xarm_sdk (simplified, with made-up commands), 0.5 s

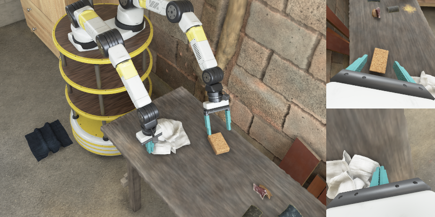R 778 -190 13, 0 5 -100, -1 -100 -5, 2. L 911 111 92, 52 -15 -84, -28 -96 0, 90. Camera 1624 -769 1379, -55 42 -73, 58 82 3
right.set_servo_cartesian([777.9, -190.4, 13.3, -177.3, 0.0, -0.4])
right.set_gripper_position(14)
left.set_servo_cartesian([911.0, 110.9, 92.1, -180.0, -32.9, -16.5])
left.set_gripper_position(695)

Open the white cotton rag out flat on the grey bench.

right.set_servo_cartesian([767.6, -185.1, 68.5, -177.5, 0.2, -0.4])
right.set_gripper_position(1)
left.set_servo_cartesian([869.7, 103.7, 117.4, -180.0, -32.9, -16.5])
